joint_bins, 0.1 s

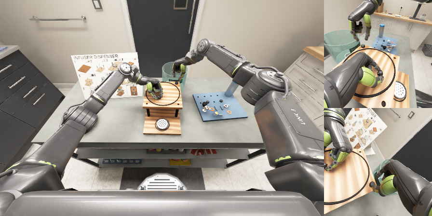R joints 86 20 -84 45 106 -58 -22, 668 -94 194, -10 12 -99, 72 70 2, 14, tips 15 26 124, 15 67 126, 6 43 74, -10 40 66, -21 39 59. L joints 60 18 -46 60 97 -78 -11, 535 18 156, -52 -41 -75, -62 79 0, 9, tips 15 -30 124, 16 -62 126, 7 -44 66, -10 -42 58, -22 -41 53. Torso joints 459. Base. Head 0 52. Camera 101 0 601, 62 0 -79, 0 -100 0

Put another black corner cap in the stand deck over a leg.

128 128 128 128 128 128 128 38 128 128 128 128 128 128 128 128 128 128 128 128 128 128 128 128 128 128 128 128 128 128 32 128 130 128 128 126 128 128 128 128 128 128 128 128 128 128 128 128 128 128 128 128
